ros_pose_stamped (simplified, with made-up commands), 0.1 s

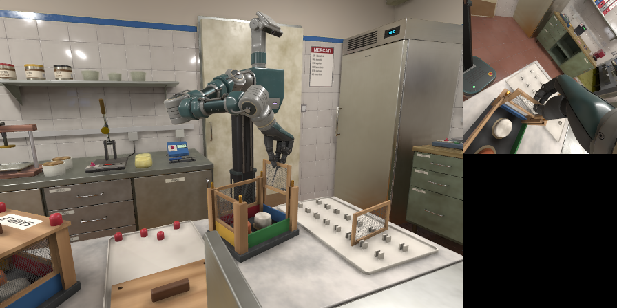R 462 -271 223, 4 -1 -100, -7 100 -1, 1, tips 15 39 125, 24 56 126, 6 55 126, -10 42 57, -22 42 52. Base. Camera 1026 -809 406, -82 53 -19, 55 84 -2
pose: {position: {x: 0.4625, y: -0.2713, z: 0.2229}, orientation: {x: -0.033, y: 0.999, z: -0.004, w: 0.019}}
gripper: {position: 0.0010}
thumb: {thumb_x: 0.0147, thumb_y: 0.0395, thumb_z: 0.1247}
index: {index_x: 0.0243, index_y: 0.0558, index_z: 0.1255}
middle: {middle_x: 0.0061, middle_y: 0.0552, middle_z: 0.1259}
ring: {ring_x: -0.0096, ring_y: 0.0424, ring_z: 0.0566}
little: {little_x: -0.0217, little_y: 0.0418, little_z: 0.0517}
base: {forward: 0.0000, left: 0.0000, turn_left: 0.000}

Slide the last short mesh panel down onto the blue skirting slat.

pose: {position: {x: 0.4627, y: -0.2715, z: 0.1962}, orientation: {x: -0.037, y: 0.999, z: -0.004, w: 0.018}}
gripper: {position: 0.0003}
thumb: {thumb_x: 0.0148, thumb_y: 0.0527, thumb_z: 0.1202}
index: {index_x: 0.0230, index_y: 0.0500, index_z: 0.1236}
middle: {middle_x: 0.0057, middle_y: 0.0483, middle_z: 0.1229}
ring: {ring_x: -0.0097, ring_y: 0.0426, ring_z: 0.0563}
little: {little_x: -0.0214, little_y: 0.0416, little_z: 0.0520}
